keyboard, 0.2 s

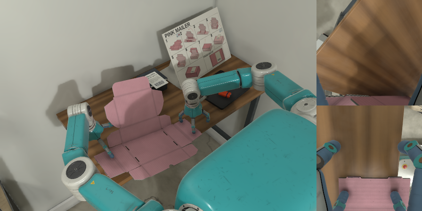R 160 1017 944, 15 98 12, -11 14 -98, 106, tips 0 -60 123, 59 0 123, 0 60 123, -59 0 124. L -245 961 780, 16 97 20, -62 -6 78, 126, tips 0 105 99, 104 0 100, 0 -104 100, -105 0 100. Base. Camera 1841, 0 70 72, 100 1 0

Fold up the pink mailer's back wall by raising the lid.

R> x2 ring -1 0 -1 L> d16 r17 s20 k1 e1 l1 ring 0 0 -1
